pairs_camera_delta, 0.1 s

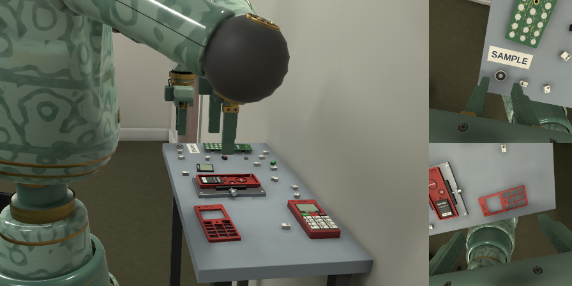R 11 -12 835, -6 95 32, 19 32 -93, 110. L -90 -39 1264, -6 95 31, 18 32 -93, 34. Base. Camera 1196, 6 -95 -31

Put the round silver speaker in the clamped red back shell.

R: position x=+0 y=+0 z=+0 | L: position x=-2 y=+16 z=+6 | base forward=+0 left=+0 turn_left=+0.0
